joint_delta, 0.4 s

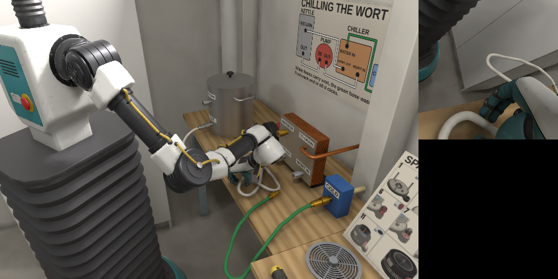R joints 3 41 83 83 -85 -110, 368 -371 22, 25 8 -97, -14 99 5, 24, tips 15 28 124, 24 66 125, 6 66 125, -10 40 66, -21 39 60. Torso joints 405. Base. Camera -386 -807 726, 69 52 -51, 58 -82 -5

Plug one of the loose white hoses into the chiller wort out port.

R501499501498500502490t500506500i500496500m500496500r500500500l500500500 B500500500
